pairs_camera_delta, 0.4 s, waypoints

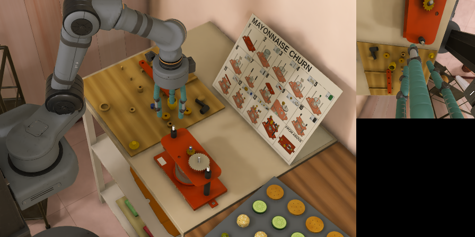R -22 -29 1658, -1 64 77, -9 77 -64, 58. Base. Camera 2265, 0 -64 -77

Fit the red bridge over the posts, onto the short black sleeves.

position x=-28 y=-67 z=+119 rotation rx=+0.0 ry=+16.6 rz=+20.0
